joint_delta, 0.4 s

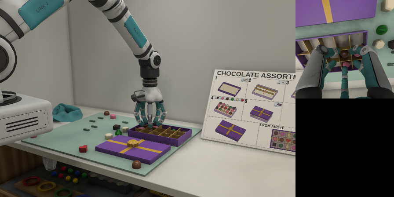R joints 1 46 90 0 44 -40, 651 -9 64, 0 0 -100, 78 63 0, 50, tips 0 -33 147, 31 -10 147, 19 27 147, -19 27 147, -31 -10 147. Torso joints 734. Base. Camera -185 -714 401, 74 64 -21, 65 -76 -1

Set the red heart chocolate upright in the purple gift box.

R490448583499470505490t500505498i493502498m495494498r504494498l506502498 B500500500
